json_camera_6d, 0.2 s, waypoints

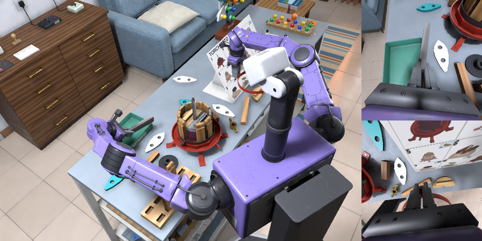R 271 -228 1581, 10 68 73, 58 -64 51, 11. L -238 54 1501, 50 9 86, 64 64 -43, 10. Base. Camera 1206, -10 -68 -73
{"right": {"position": [0.271, -0.228, 1.581], "rotation": [-0.812, -0.370, 0.451, 0.575, -0.636, 0.514], "gripper": 0.011}, "left": {"position": [-0.238, 0.054, 1.501], "rotation": [0.588, -0.764, -0.264, 0.635, 0.639, -0.434], "gripper": 0.010}, "base": [0.000, 0.000, 0.000]}

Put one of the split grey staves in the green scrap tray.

{"right": {"position": [0.272, -0.228, 1.580], "rotation": [-0.812, -0.365, 0.456, 0.575, -0.636, 0.514], "gripper": 0.000}, "left": {"position": [-0.248, 0.071, 1.526], "rotation": [0.340, -0.926, -0.161, 0.812, 0.376, -0.446], "gripper": 0.000}, "base": [0.000, 0.000, 0.000]}
